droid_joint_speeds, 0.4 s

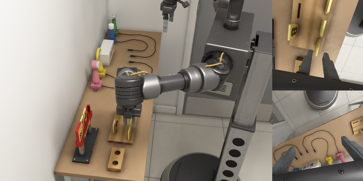R joints 145 23 -107 128 -61 43 -161, 361 -138 415, 0 0 -100, 0 100 0, 110. L joints 105 48 -125 127 -65 -6 -95, 406 329 114, 0 0 -100, -98 -19 0, 25. Torso joints 813. Base. Camera 36 1358 1239, 24 -73 -64, -95 -33 2

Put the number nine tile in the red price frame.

[0.00, 0.00, 0.00, 0.00, 0.00, 0.00, 0.00, 0.00, -0.12, -0.01, -0.01, -0.07, 0.06, -0.09, -0.06, 0.77, 0.000, 0.000, 0.000, 0.000]
